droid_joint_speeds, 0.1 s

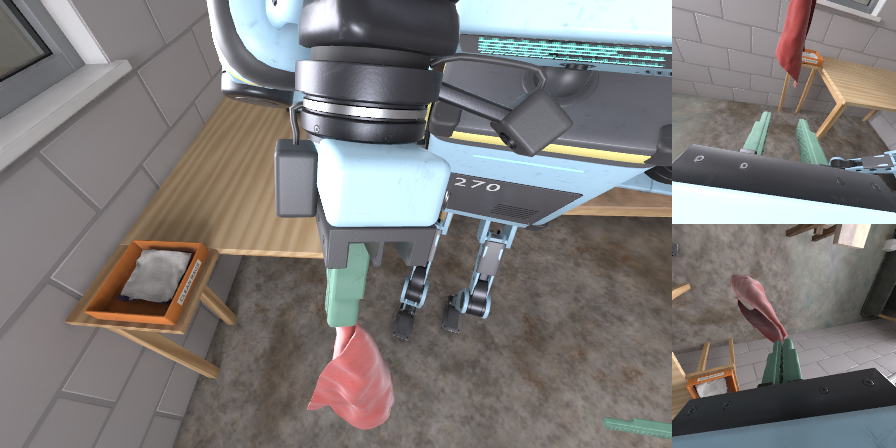R joints 153 31 -89 79 -81 100 -70, 561 -188 1287, 42 0 -91, 79 50 37, 1. L joints 86 60 -65 103 -45 47 -66, 515 157 1001, 13 -93 -35, -99 -14 -1, 37. Torso joints 415. Base. Camera 636 -147 1481, -57 -28 -77, -35 93 -8

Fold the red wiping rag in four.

[0.01, 0.01, 0.00, 0.02, 0.00, 0.01, 0.02, 1.00, 0.00, 0.02, 0.00, 0.02, 0.00, -0.01, 0.00, 0.67, 0.000, -0.170, 0.013, -0.11]
